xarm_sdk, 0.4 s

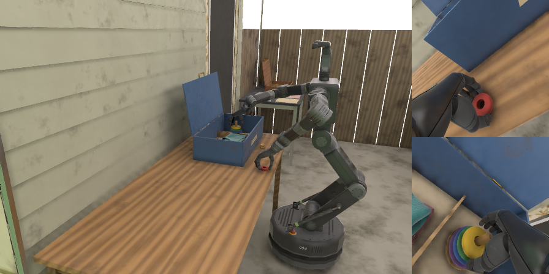R 600 -156 875, 0 0 -100, 100 1 0, 78, tips 14 2 125, 21 94 126, 4 95 126, -13 92 122, -28 91 109. L 271 384 796, 0 0 -100, -100 -1 0, 45, tips 15 -18 124, 21 -77 125, 4 -78 125, -13 -71 121, -28 -74 109. Base. Camera -21 2176 1572, 33 -89 -31, -94 -35 1
right.set_servo_cartesian([600.2, -156.1, 874.7, -179.8, 0.1, 90.4])
right.set_gripper_position(686)
right.move_thumb(14.3, 1.8, 124.8)
right.move_index(21.1, 93.9, 125.6)
right.move_middle(3.8, 94.6, 125.7)
right.move_ring(-12.6, 91.7, 121.7)
right.move_little(-27.6, 91.0, 108.6)
left.set_servo_cartesian([270.8, 384.4, 795.9, 179.9, -0.2, -89.7])
left.set_gripper_position(395)
left.move_thumb(15.0, -17.8, 124.2)
left.move_index(21.1, -76.9, 125.3)
left.move_middle(4.0, -77.9, 125.3)
left.move_ring(-12.5, -71.2, 121.3)
left.move_little(-27.5, -73.5, 108.8)
base.move(0.0, 0.0, 0.0)

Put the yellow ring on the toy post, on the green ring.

right.set_servo_cartesian([600.5, -155.7, 882.5, -179.8, 0.0, 90.5])
right.set_gripper_position(715)
right.move_thumb(15.3, -1.2, 124.8)
right.move_index(21.1, 94.7, 125.6)
right.move_middle(3.9, 94.5, 125.7)
right.move_ring(-12.6, 95.6, 121.5)
right.move_little(-27.8, 95.7, 106.4)
left.set_servo_cartesian([270.7, 384.3, 795.9, 179.9, -0.1, -89.7])
left.set_gripper_position(261)
left.move_thumb(15.9, -30.0, 122.2)
left.move_index(20.7, -69.4, 124.3)
left.move_middle(4.2, -73.4, 124.4)
left.move_ring(-12.6, -71.6, 121.3)
left.move_little(-27.5, -73.9, 108.8)
base.move(0.1, 0.0, 0.0)
